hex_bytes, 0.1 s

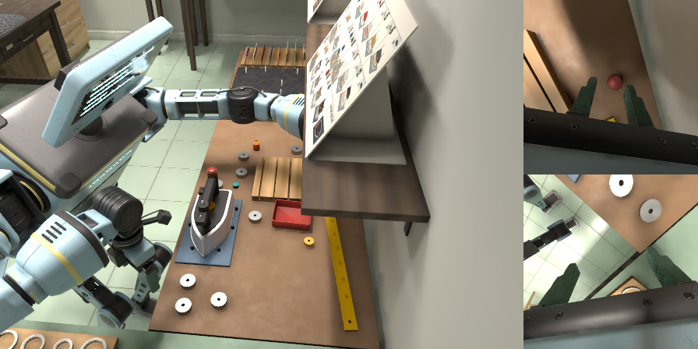R -283 752 545, -1 100 0, 76 1 -65, 97. L 232 804 947, 14 97 20, 78 2 -62, 40. Base. Camera 862, -1 65 76, 100 1 0

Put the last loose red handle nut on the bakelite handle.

8008008008008008001DA80580480380380F7F3A1E800800800
